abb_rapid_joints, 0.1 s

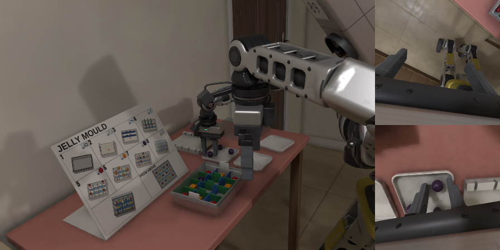R joints 79 44 -91 77 -96 80 -48, 521 -280 25, 0 0 -100, 99 -16 0, 34. L joints -4 119 34 124 -50 95 -134, 288 282 315, 0 0 -100, 0 -100 0, 110. Torso joints 403. Base. Camera 211 890 647, 29 -88 -38, -96 -28 -8
T_ROB_R: MoveAbsJ [79.0,44.4,-91.2,76.6,-95.6,79.6,-47.8], vmax, fine, tool0;
T_ROB_R: g_MoveTo 34.2;
T_ROB_L: MoveAbsJ [-4.2,119.4,34.4,123.6,-49.5,95.0,-134.3], vmax, fine, tool0;
T_ROB_L: g_MoveTo 110.0;
Set_torso [403.0];
Set_base [0.0,0.0,0.0];

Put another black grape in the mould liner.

T_ROB_R: MoveAbsJ [79.1,44.4,-91.2,76.5,-95.5,79.7,-47.8], vmax, fine, tool0;
T_ROB_R: g_MoveTo 19.2;
Set_base [0.2,0.1,0.0];
